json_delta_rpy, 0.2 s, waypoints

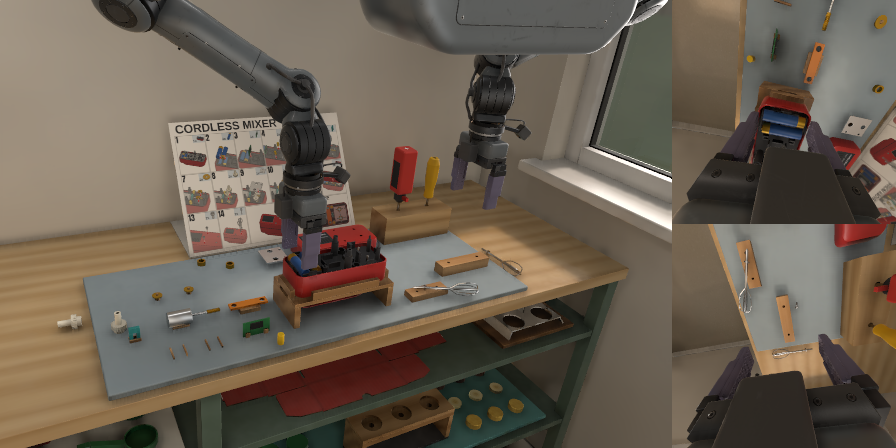R 254 -257 201, 0 0 -100, 100 5 0, 94. L 226 142 143, 0 0 -100, 100 9 0, 70. Base. Camera -599 491 642, 80 -41 -44, -42 -91 7

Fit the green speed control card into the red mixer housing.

{"right": {"position": {"x": -0.2, "y": -0.1, "z": -0.1}, "rotation": {"roll": -0.1, "pitch": 0.0, "yaw": -0.1}}, "left": {"position": {"x": -2.5, "y": 4.2, "z": 13.0}, "rotation": {"roll": 0.2, "pitch": 0.4, "yaw": 12.3}, "grip": 0.32}, "base": {"forward": -0.1, "left": 0.1, "turn_left": 0.0}}
